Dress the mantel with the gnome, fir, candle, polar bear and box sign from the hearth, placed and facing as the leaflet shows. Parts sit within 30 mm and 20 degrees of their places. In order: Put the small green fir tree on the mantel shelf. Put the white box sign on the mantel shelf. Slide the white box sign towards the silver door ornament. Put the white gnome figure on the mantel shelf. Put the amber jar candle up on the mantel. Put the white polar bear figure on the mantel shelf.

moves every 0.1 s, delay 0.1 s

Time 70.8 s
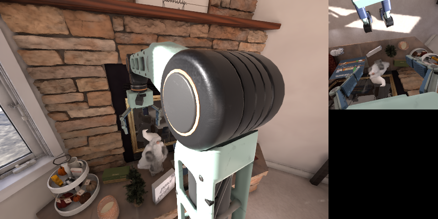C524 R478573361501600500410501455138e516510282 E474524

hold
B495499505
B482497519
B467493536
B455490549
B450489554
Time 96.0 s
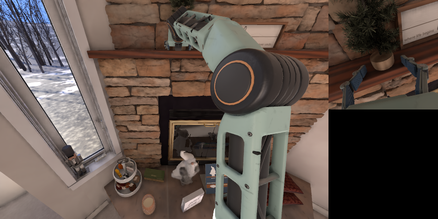C531 R524504439513529595599501487115e537513293 E500531

R497498465
R497498469498500501500
R497499475
R499499482
R499500490
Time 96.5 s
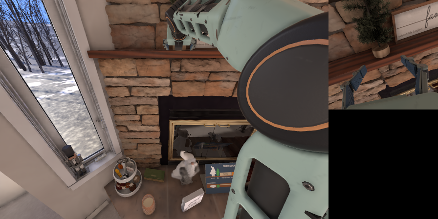C531 R522503421512530595599501487115e536508275 E500531

hold
hold
R500500501
hold
B498496503
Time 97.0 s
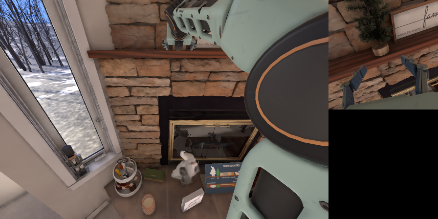C531 R522503419512531594599501487115e536507272 E500531

B496488508
B494480514
B492474518
B491470521
B491469523
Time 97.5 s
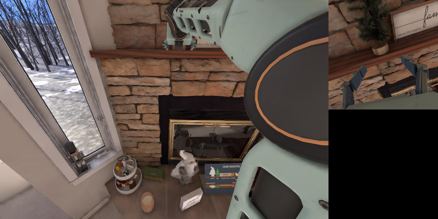C531 R522503419512531594599501487115e536507272 E500531

B491470523
B491472520
B493477516
B495484511
B498492506
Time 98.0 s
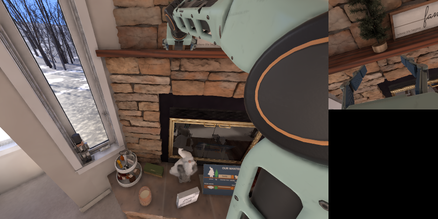C531 R522503419512531594599501487115e536507273 E500531

hold
hold
hold
hold
hold
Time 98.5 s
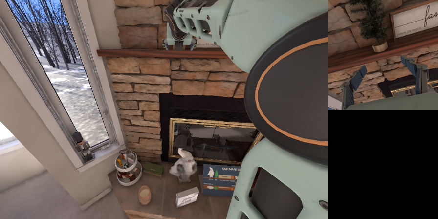C531 R522503419512531594599501487115e536507272 E500531

R500501500
R500504500e500504500
R500507500e500508500
R500510500e500511500
R500513500e500514500
R500517500e500518500
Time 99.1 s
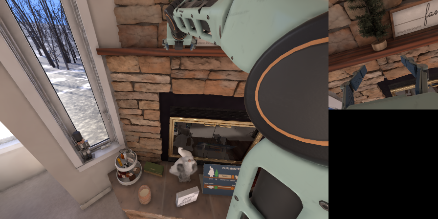C531 R522503419512531594599501487115e536507272 E500531

R500520500e500520500
R500524500e500521499
R500526500e500521499
R500526500e500521499
R500522500e500521500
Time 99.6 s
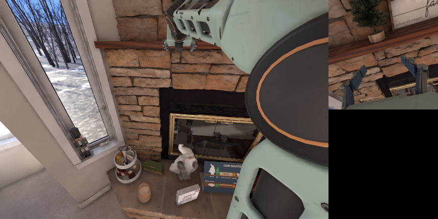C531 R522505419512531594599501487115e536507272 E500531

R500522500e500521500
R500521500e500521500
R500520500e500521501
R500519500e500521501
R500521500e500521500
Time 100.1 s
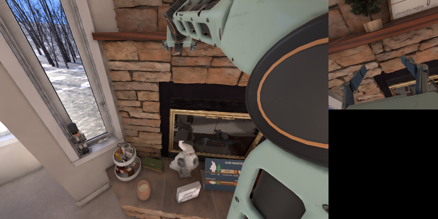C531 R522505419512531594599501487115e536507272 E500531

R500521500e500521500
R500521500e500521500
R500520500e500520500
R500520500e500520500
R500521500e500520500
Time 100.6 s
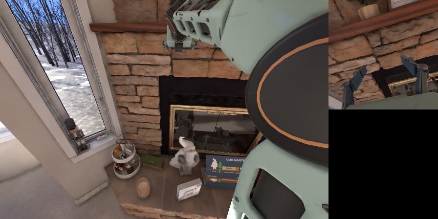C531 R522505419512531594599501487115e536507272 E500531

R500521500e500520500
R500520500e500520500
R500519500e500520500
R500519500e500520500
R500520500e500520501
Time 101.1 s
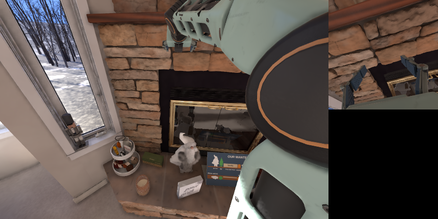C531 R522505419512531594599501487115e536507272 E500531

R500520500e500520501
R500521500e500520500
R500520500e500520500
R500519500e500520500
R500520500e500520500
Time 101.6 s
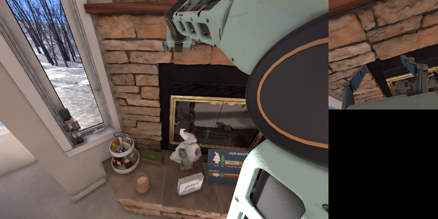C531 R522505419512531594599501487115e536508272 E500531

R500520500e500520501
R500520500e500521500
R501521500e500521500
R500521500e500521500
R500521500e500521500
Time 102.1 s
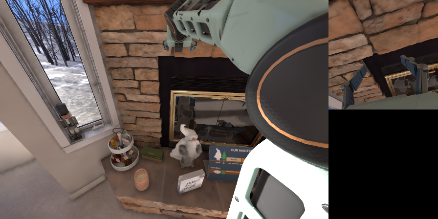C531 R522505419512531594599501487115e536507272 E500531

R500521500e500521500
R500521500e500521500
R500520500e500521500
R500521500e500521500
R500520500e500520501
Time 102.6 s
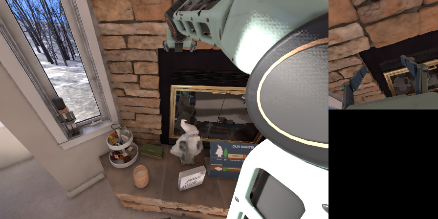C531 R522505419512531594599501487115e536507272 E500531

R499519500e500521501
R500515500e500521502
R500512500e500517502
R500507500e500510501
R500504500e500504500
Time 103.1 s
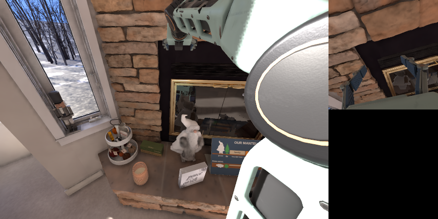C531 R522503419512531594599501487115e536507272 E500531

hold
hold
hold
R499513498499504500460
R498527496497508500500
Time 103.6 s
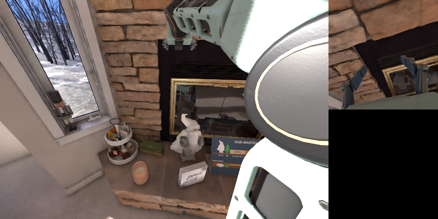C531 R522504419513531594599501486115e536507272 E500531

R496539493496511500500
R497547491496513500500
R496552489497514500500
R497552489498514500500
R496553488499513500500
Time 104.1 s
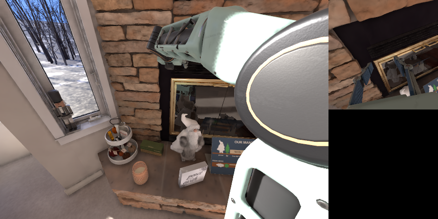C531 R520524415531536588594500467075e534508274 E500531

R496553487500513500500
R496553486501512500500
R496552486501511499500
R497552485501511499500
R497552485501511499500
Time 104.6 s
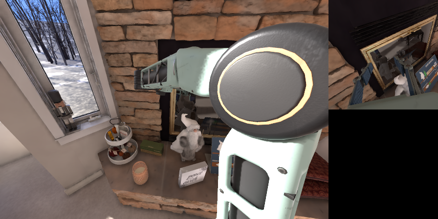C531 R518555407552533579583500445075e531509281 E500531

R497553485501510498500
R497551485501509498500
R497552484502509498500
R497551484502509497500e485519535
R498551484502509497500
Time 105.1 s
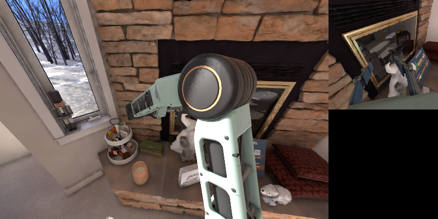C531 R516583399566528570573500431075e524516296 E500531

R499551483502509497500
R497550483502508497500
R498550483502508497500
R499550482502507497500
R499550482502507497500
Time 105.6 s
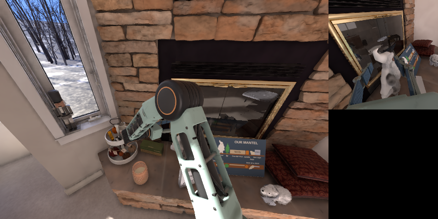C531 R515611390577521560561500421075e512530314 E500531

R500550482502507497500e478540527
R500550482502507496500
R500550481502507496500e472543517
R500549481502507497500e468542509
R501548481501506497500e472542507
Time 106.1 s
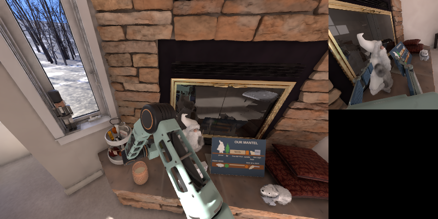C531 R515639380585513550551500414075e498552327 E500531

R501549481501506498500e471544503
R502550481501506498500e474547502
R502548481501506498500
R503548480501506498500
R503550479501506498500e482548495
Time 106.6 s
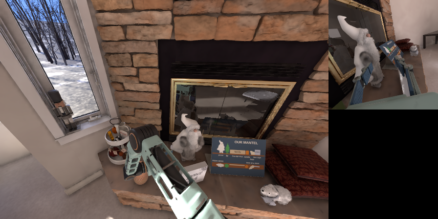C531 R516665369592507540540500408075e484577329 E500531

R504549480501505498500e483549492
R504547481501505499500
R505543482500505500500
R505538483500504500500
R504531486500503500500
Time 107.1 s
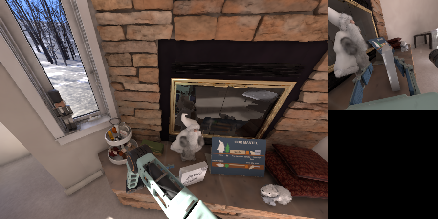C531 R518691358595503530530500404075e478604326 E500531

R504523490
R502511495499501501500
hold
R500500500
hold
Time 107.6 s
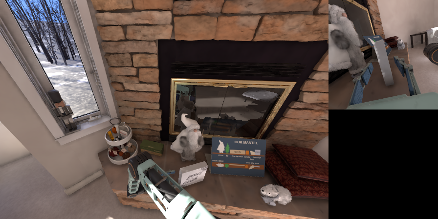C531 R520699355596503527527500404075e478614325 E500531

R500502500
R501510501
R502519501
R504524502501501500500
R507525502
